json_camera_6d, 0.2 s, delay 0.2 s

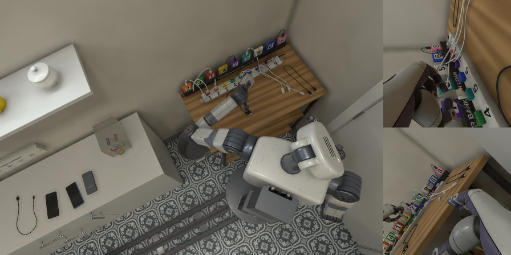R 668 -7 1413, -91 -34 22, 39 -89 23, 96, tips 15 -12 123, 21 106 124, 4 106 125, -13 107 122, -28 104 102. L 310 -288 1470, -21 -42 88, -87 50 3, 4, tips 18 -33 106, 18 -59 108, 6 -45 63, -10 -43 56, -22 -42 51. Base. Camera 2256, -13 -31 -94
{"right": {"position": [0.668, -0.007, 1.413], "rotation": [-0.120, -0.294, -0.948, 0.391, -0.892, 0.227], "gripper": 0.096, "thumb": [0.015, -0.012, 0.123], "index": [0.021, 0.106, 0.124], "middle": [0.004, 0.106, 0.125], "ring": [-0.013, 0.107, 0.122], "little": [-0.028, 0.104, 0.102]}, "left": {"position": [0.310, -0.288, 1.470], "rotation": [0.454, 0.760, 0.465, -0.867, 0.497, 0.034], "gripper": 0.004, "thumb": [0.018, -0.033, 0.106], "index": [0.018, -0.059, 0.108], "middle": [0.006, -0.045, 0.063], "ring": [-0.010, -0.043, 0.056], "little": [-0.022, -0.042, 0.051]}, "base": [0.000, 0.000, 0.000]}

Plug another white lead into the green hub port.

{"right": {"position": [0.668, -0.007, 1.413], "rotation": [-0.119, -0.294, -0.948, 0.391, -0.892, 0.227], "gripper": 0.096, "thumb": [0.015, -0.012, 0.123], "index": [0.021, 0.106, 0.124], "middle": [0.004, 0.106, 0.125], "ring": [-0.013, 0.107, 0.122], "little": [-0.028, 0.104, 0.102]}, "left": {"position": [0.254, -0.321, 1.514], "rotation": [0.363, 0.563, 0.742, -0.805, 0.590, -0.053], "gripper": 0.000, "thumb": [0.018, -0.039, 0.103], "index": [0.019, -0.053, 0.105], "middle": [0.006, -0.044, 0.063], "ring": [-0.010, -0.043, 0.056], "little": [-0.022, -0.042, 0.051]}, "base": [0.000, 0.000, 0.000]}
